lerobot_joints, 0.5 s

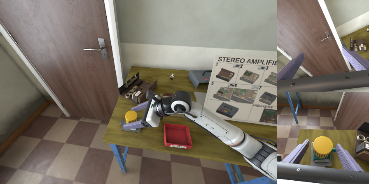R joints 26 37 -39 121 -125 66 -9, 454 -38 867, 36 63 -69, 87 -49 1, 90. L joints 36 78 39 139 -83 91 17, 360 305 1289, 92 -23 -32, -34 -88 -33, 128. Torso joints 344. Base. Head -11 43. Camera 151 -16 1318, 72 -14 -68, -19 -98 0
{"right_j1.pos": 26.2, "right_j2.pos": 36.7, "right_j3.pos": -38.6, "right_j4.pos": 120.6, "right_j5.pos": -125.1, "right_j6.pos": 65.9, "right_j7.pos": -8.6, "right_grip.pos": 70, "left_j1.pos": 35.8, "left_j2.pos": 78.2, "left_j3.pos": 39.2, "left_j4.pos": 139.0, "left_j5.pos": -83.3, "left_j6.pos": 90.8, "left_j7.pos": 17.5, "left_grip.pos": 100, "t1.pos": 343.5, "forward.pos": 0.0, "left.pos": 0.0, "turn_left.pos": 0.0, "pan.pos": -11.0, "tilt.pos": 43.1}

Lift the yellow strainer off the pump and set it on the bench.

{"right_j1.pos": 26.2, "right_j2.pos": 37.0, "right_j3.pos": -38.5, "right_j4.pos": 121.0, "right_j5.pos": -125.0, "right_j6.pos": 66.1, "right_j7.pos": -8.4, "right_grip.pos": 31, "left_j1.pos": 35.9, "left_j2.pos": 78.2, "left_j3.pos": 39.2, "left_j4.pos": 139.0, "left_j5.pos": -83.3, "left_j6.pos": 90.8, "left_j7.pos": 17.5, "left_grip.pos": 100, "t1.pos": 343.5, "forward.pos": -0.1, "left.pos": 0.0, "turn_left.pos": 0.0, "pan.pos": -11.0, "tilt.pos": 43.1}
